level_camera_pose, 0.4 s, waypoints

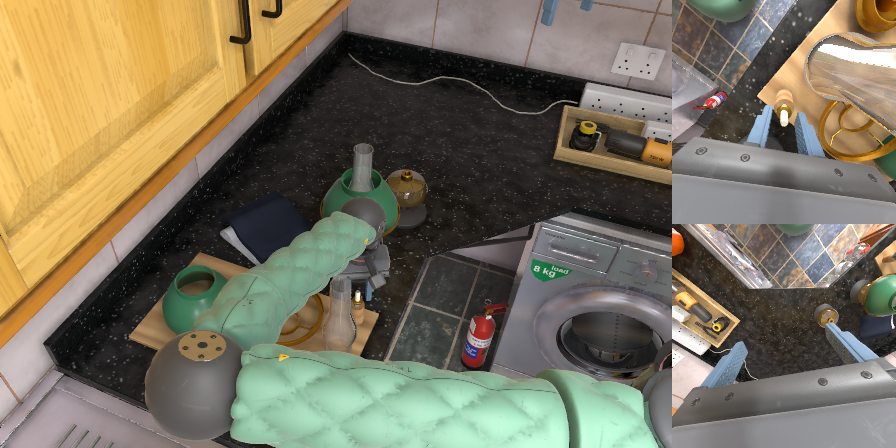R 458 475 1118, 0 100 0, -81 0 -59, 110. L 57 934 781, 0 100 0, -99 0 -11, 32. Base. Camera 1027, 1 69 73, 100 -1 0
R615619529500600500419500441110 L514734445500600500401500489032 B500500500

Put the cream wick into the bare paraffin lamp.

L515734445500600500401500489008
